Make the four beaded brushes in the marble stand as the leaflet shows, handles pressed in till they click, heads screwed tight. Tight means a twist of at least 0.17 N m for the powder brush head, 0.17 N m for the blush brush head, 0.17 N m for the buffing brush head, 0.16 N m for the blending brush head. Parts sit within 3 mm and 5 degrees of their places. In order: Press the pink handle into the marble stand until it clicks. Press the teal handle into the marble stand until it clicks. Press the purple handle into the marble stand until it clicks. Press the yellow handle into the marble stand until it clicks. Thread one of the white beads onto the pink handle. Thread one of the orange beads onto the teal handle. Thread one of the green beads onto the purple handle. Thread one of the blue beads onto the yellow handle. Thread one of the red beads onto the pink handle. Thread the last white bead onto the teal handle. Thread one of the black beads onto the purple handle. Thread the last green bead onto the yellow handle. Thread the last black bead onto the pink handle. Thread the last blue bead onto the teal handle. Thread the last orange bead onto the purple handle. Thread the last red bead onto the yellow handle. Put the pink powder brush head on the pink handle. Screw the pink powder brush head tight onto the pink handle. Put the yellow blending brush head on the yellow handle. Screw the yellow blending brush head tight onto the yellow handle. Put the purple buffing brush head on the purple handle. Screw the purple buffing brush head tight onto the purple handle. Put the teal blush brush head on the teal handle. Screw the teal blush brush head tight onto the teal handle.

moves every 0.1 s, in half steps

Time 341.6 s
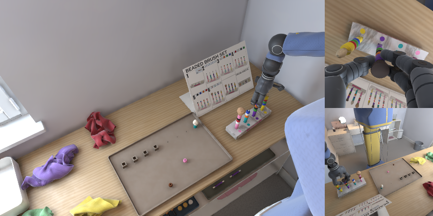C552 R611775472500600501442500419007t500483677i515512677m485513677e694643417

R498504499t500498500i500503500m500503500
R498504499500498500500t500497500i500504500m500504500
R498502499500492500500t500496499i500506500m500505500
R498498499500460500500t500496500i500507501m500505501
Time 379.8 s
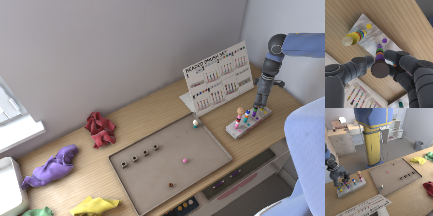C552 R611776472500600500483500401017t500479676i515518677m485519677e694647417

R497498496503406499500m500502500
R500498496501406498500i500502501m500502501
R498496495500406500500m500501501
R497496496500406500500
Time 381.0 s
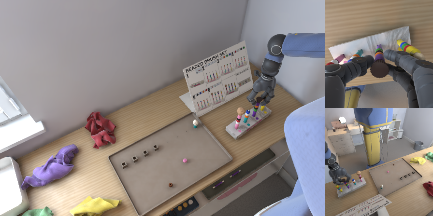C552 R611776471500600500592500540015t500480677i515517678m485518678e694646417

R500498496500464500500t500506500i500495500m500495500
Rt500501500i500495500m500495500
Ri500495500m500498500
Rt500511495i500493497m500492497
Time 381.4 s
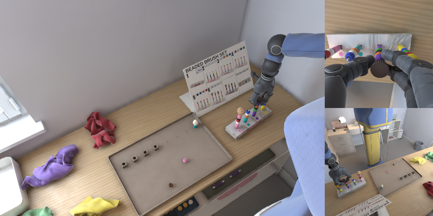C552 R611776471500600500584500554010t500482677i515513679m485514679e694647417

Rt500523489i500485493m500484493
Rt500528485i500481490m500480490
R501496498500518500500t500528485i500481490m500480490
R500494500500556500500t500530484i500479489m500478489
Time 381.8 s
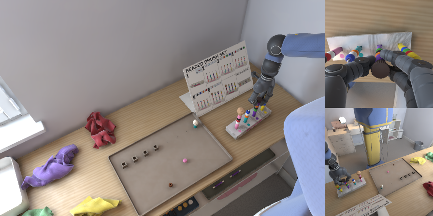C552 R610776471500600500590500544004t500484676i515511677m485512677e694647417

R500494500500584500500
R500494500500594500500
R501494498500596500500e498496504
R501494498500596500500
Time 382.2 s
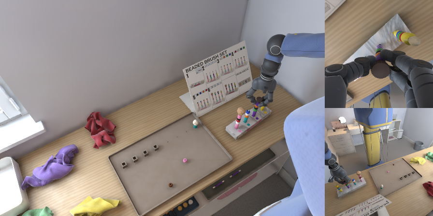C552 R610776471500600500599500485004t500485676i515511677m485512677e694647417

R503494499500596500500
R503494499500596500500
R501494498500596500500
R502494496500596500500
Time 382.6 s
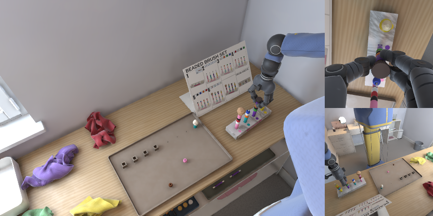C552 R611776472500600500557500418004t500485676i515511677m485512677e694647417

R502494496500596500500
R502494496500594500500
R502494496500596500500
R502494496500596500500
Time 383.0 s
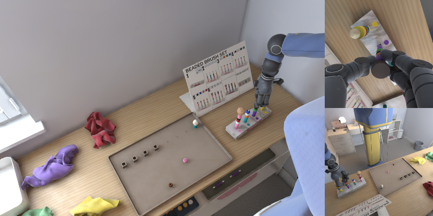C552 R611776472500600500489500401004t500485676i515511677m485512677e694647417

R502494496499596502500
R500494496499588502500t500522489i500485493m500483492e498496504
R500494496500556500500t500508497i500495498m500494498
Rt500499500i500501500m500501500
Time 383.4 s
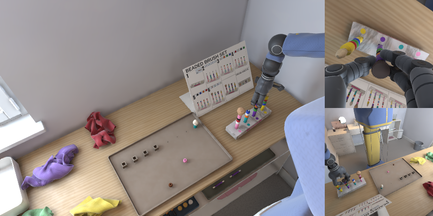C552 R612776472500600500442500418005t500484676i515511677m485513678e694646417

Rt500498500i500502500m500501500
Rt500497500i500504500m500502500
Rt500497500i500505500m500503500
R499496497500492500500t500495500i500509501m500507500
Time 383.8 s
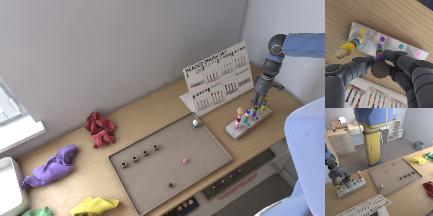C552 R611776472500600500443500418013t500480676i515515677m485516678e694646417

R499496497500460500500i500509501m500507500
R499496497500426500500t500498500i500505501m500504500
R498496499503410499500
R496496498503406499500
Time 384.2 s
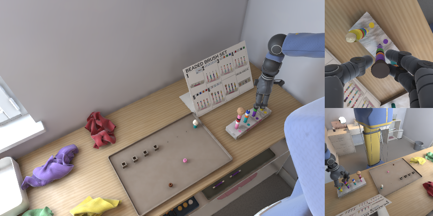C552 R611776472500600501495501400022t500477676i515522678m485521678e694647417

R497496496500424500500t500504500i500495500m500496500
R497498496500464500500
Rt500504500i500495500m500496500
Rt500504500i500495500m500495500
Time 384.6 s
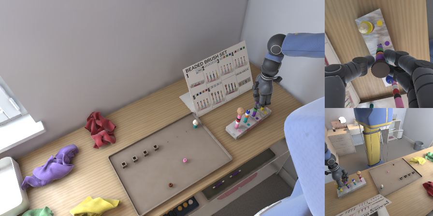C552 R611776472500600500520500402013t500481676i515517678m485517678e694647417

R500496496t500504500i500495500
Rt500499500i500498500m500495500
Rt500499500i500500499m500495500
Rm500495500
Rt500511496i500491497m500494497
Rt500521491i500484494m500487494
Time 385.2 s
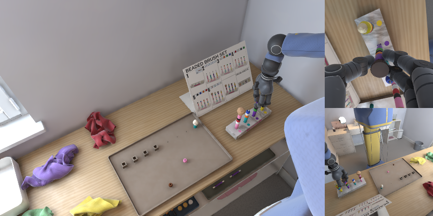C552 R611776472500600500519500402009t500482676i515514678m485512678e694647417

R499496497500518500500t500522490i500482493m500485492
R499496497500556500500t500521490m500485493
R502496496500584500500t500521490i500482493
R502494496500586500500i500484493m500487494
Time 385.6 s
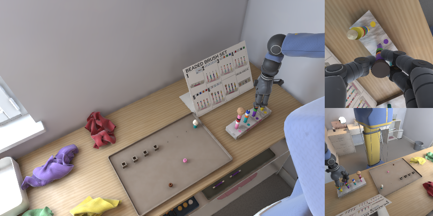C552 R611776472500600500492500400004t500484676i515512677m485510677e694647417

R500494496500576500500t500523488i500482492m500485493
R500496496500556500500t500526486i500480490m500482491
R500494496499536502500t500529484i500478489m500480490
R498494495499518502500
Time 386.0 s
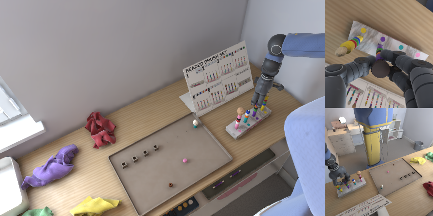C552 R611776472500600500444500417004t500485676i515511677m485510677e694647417

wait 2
Rt500528485i500479490m500481491
Rt500519491i500487494m500489495
Rt500504498i500500499m500502500
Rt500494501i500509501m500510502
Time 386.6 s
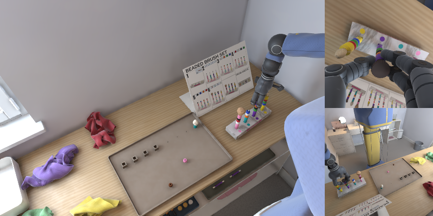C552 R611776472500600500442500419006t500483676i515512677m485512677e694647417

Rt500493501i500510501m500511501
Rt500493501i500511501m500512501
Ri500504500m500505500
Rt500499500m500501500
